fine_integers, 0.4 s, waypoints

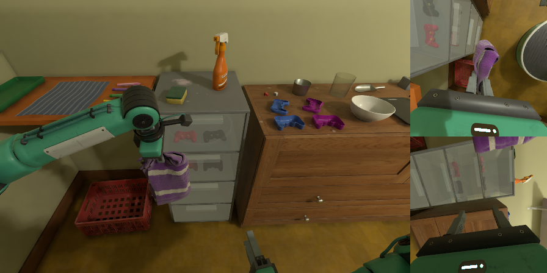R 386 -156 628, 99 14 -1, 0 2 100, 64. L 545 107 860, 24 -3 -97, -97 -1 -24, 10. Base. Head -3 40. Camera 139 -5 1279, 76 -4 -65, -5 -100 0
38614,-15608,62849,11250,13293,12936,6365,54526,10723,85991,-21058,21012,-2913,989,0,0,0,-500,7009

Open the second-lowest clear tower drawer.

38604,-15570,53321,11249,13291,12940,6365,54470,10719,76358,-21123,20948,-2920,554,-1,2,5,-489,7019
